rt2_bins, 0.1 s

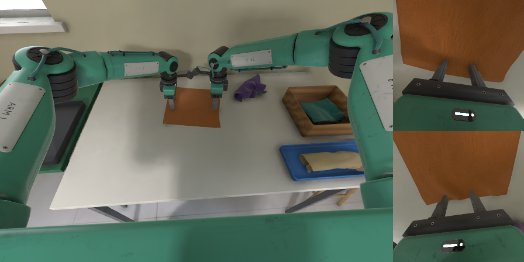R 690 -116 46, -1 1 -100, 99 -13 -1, 55. L 731 82 14, 0 0 -100, -100 6 0, 55. Head -3 53. Camera 131 -4 573, 60 -3 -80, -5 -100 0

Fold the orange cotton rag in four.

0 128 128 128 128 129 127 127 128 128 128 128 128 128 128 128 128
